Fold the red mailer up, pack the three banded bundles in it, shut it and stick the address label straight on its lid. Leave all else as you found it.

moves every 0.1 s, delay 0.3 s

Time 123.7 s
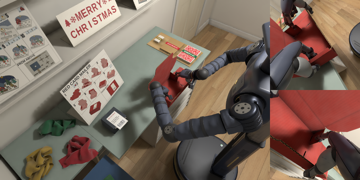C552 R589782488509597524421492561096t516491623i523606624m507607625r490540566l479539560e666745512 L548785450493600494435491424004t514463623i523444624m507445620r490456554l478458551e546728360

Ri485484502m513502498 L498511498495499500500t502482493
Rt500501500 L499505499494499501500m500502499e496495505
Rm514502499 L499504499
Rt500502501 Lt502481493i499507498m500505499
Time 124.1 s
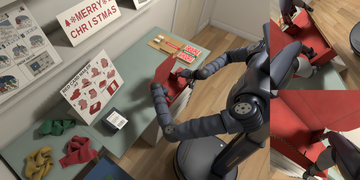C552 R589782488509597524421492561096t515487623i523607624m507608625r490540566l479539560e666745512 L548786450491599494435489425004t515464623i523444623m506445622r490457554l478458551e546728360

hold
Rt501503501m514503498
Rt501502501 Lt501486495i499506498m500504498
L500504499t500495498i500502499m500501499r500500501
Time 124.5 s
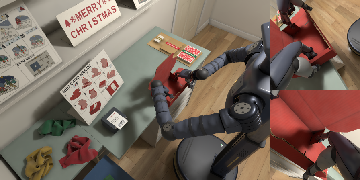C552 R589782488509597524421492561096t515486622i523605624m506606626r490540566l479539560e666746513 L548786450489599489436485425005t515463623i523443623m506444622r490456555l478458551e545726361

Lt500501500i500499500m500499500r500500499
L501503500t500502500i500497500m500497500r500500499
R499501500500500497500 Lt500503499i500496500m500496500r499500500
R499498502495499495500 L501502500499500500500t500503499i500495500m500495500r500500501
R499494504490498493500i486486502 L502501501t500514500i500486501m500487502r500501503l501501504
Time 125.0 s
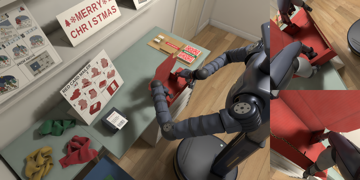C552 R589782488509597524421492561096t515489623i523605624m506606626r490540566l479539560e666745513 L548786450490599489436485425007t515465623i523443624m506443622r490456555l478458551e545726362

R499492504487498492500m514504497 L503501502t500521501i500483501m500482502r501502507l500501503
R499492504486498491500 L504500501i501485501m500485502r500502505l501502506
R499493504486498491500t500499500 L504500501t500509501m500491501r500502506l500501503
R499494503487498492500 L504500501t500501501r500501505l500500503
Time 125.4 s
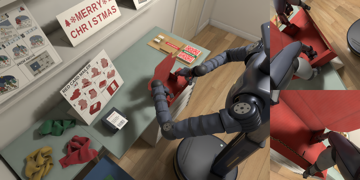C552 R589781489514598514420503560096t516489623i523605624m506606626r490540566l479539560e667744514 L549786450490599488436484425026t515474623i523433624m506434623r490457556l478459553e545726362

R499497502492499495500 L504500502r500501505l500500502
L504500502r500500502
R500500499500499498500m512502499 L505500502t500497500r500500501
Ri490493500m511501499 L505501502t500496499i500499500l501500501
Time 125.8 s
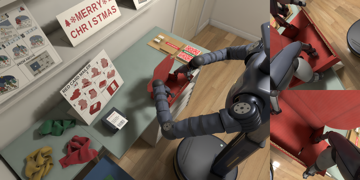C552 R589777489523597495420522556096t515488623i520599626m508608625r490540566l479539560e667741517 L551786451490599488436484425051t515488624i524422625m506421625r490459564l478460557e546727363

L503505502t500495499r500500501
R500499499i491494500m511500499e497496502 L502509502
R498492501498497497500i492495500m510499499 L501511502t499494500
R497483502497495494500 L502511502t499494500
